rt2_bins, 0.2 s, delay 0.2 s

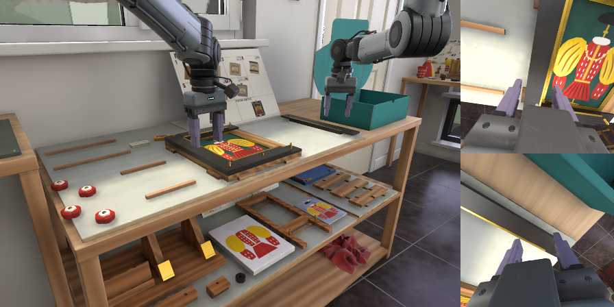R 385 -246 72, 0 0 -100, -20 -98 0, 60. L 96 202 81, 0 0 -100, 58 -82 0, 57. Base. Camera -636 174 326, 93 -4 -36, -5 -100 -1

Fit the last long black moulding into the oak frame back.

0 132 135 123 127 128 185 93 128 128 128 128 128 128 100 128 128 128
